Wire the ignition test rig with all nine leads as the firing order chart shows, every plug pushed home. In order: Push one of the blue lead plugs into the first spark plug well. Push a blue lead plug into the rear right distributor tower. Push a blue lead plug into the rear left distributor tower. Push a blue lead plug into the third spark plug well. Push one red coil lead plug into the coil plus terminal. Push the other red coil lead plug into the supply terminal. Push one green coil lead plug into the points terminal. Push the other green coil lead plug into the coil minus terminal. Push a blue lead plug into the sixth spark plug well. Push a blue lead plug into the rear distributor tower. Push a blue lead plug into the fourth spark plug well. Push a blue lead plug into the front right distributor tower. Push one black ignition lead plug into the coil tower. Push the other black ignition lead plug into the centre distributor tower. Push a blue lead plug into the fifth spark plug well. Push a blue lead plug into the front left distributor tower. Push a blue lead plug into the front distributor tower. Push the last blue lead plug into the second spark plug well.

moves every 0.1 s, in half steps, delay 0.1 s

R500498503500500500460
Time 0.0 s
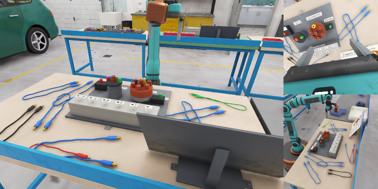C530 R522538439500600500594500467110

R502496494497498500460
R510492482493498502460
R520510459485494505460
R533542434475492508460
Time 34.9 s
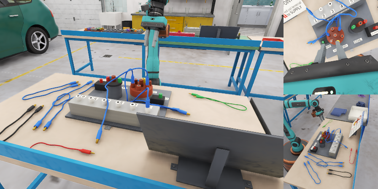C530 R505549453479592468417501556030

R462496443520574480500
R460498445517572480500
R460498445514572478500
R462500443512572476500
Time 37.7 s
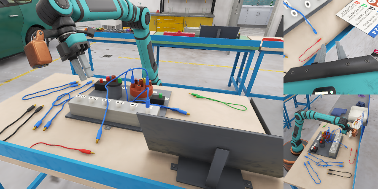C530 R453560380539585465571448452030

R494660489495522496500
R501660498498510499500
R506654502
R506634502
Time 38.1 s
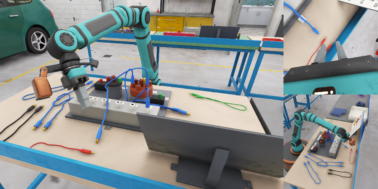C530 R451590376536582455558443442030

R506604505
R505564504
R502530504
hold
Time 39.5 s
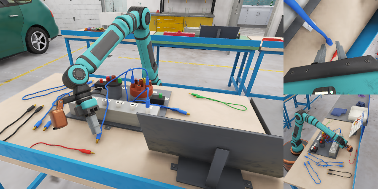C530 R456617378535582455559443442030

hold
R502496501500500500470
R502496501
hold
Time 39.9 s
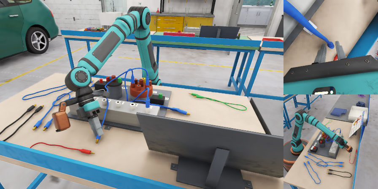C530 R456617378535582455558443442015

hold
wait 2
R499480502
R496460505504502498500
R500432516515508497500
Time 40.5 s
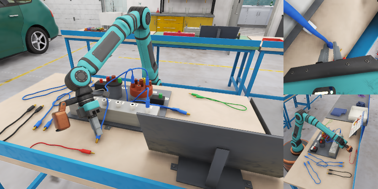C530 R456615378535582455558443442014

R509416529529516494500
R523406544545522491500
R532408554553524488500
R539414562560524483500
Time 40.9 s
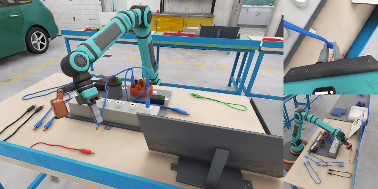C530 R458602383535588467549453427014

R542418568562522480500
R546422569562518474500
R548428570560516470500
R548442570557512465500
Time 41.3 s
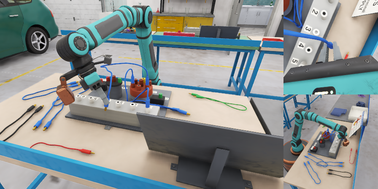C530 R467586396546589498532481407014

R545458568553510463500
R534490550538506472500
R522516530523502483500
R512524513509500492500
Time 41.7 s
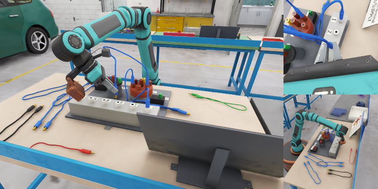C530 R472582405561578515525499403014

hold
hold
hold
hold
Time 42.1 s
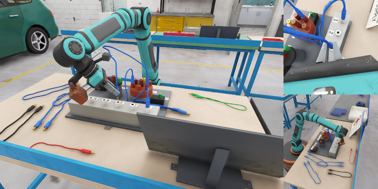C530 R473585405562576517525501403014

hold
hold
hold
hold
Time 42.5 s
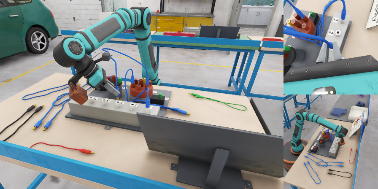C530 R473585405562576517526501403014

hold
hold
hold
R500504503
R500508503500502500500
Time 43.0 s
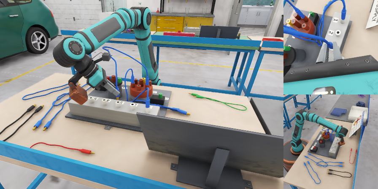C530 R473585405562576517526501403014

R500514503
R502514501
R502518501
R502518501
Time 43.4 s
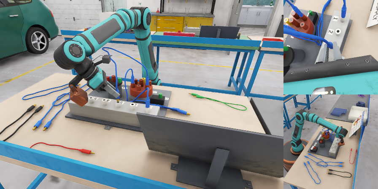C530 R473588405562576516525501403014

R502514501
hold
hold
R502514501499500502500
R502526501499500504500
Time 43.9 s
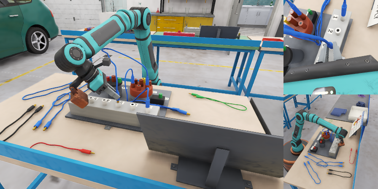C530 R473589405563576516525501403014

R502538501498500506500
R502538501499500507500
R502538501499500507500
hold
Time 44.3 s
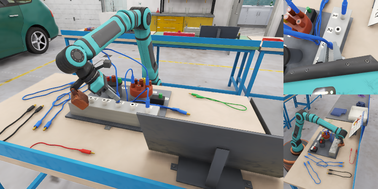C530 R473592405562577516525500403015

R502518501500500503500
R500506500502500501500
R500498500
R500494500499500502500
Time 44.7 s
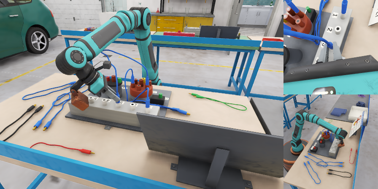C530 R473592405563576516525500403014

hold
hold
hold
hold
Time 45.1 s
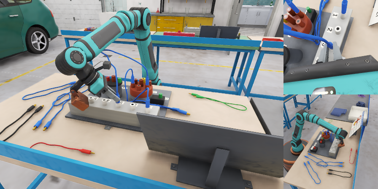C530 R473592405563576517525501403014

hold
R499494502499500502510
R499494502499500502508
hold
R502496501
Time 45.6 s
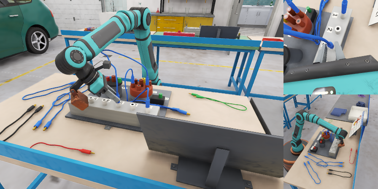C530 R473592405562577516525501403022

R494488500
R481472497
R462446491
R444416486499500502500
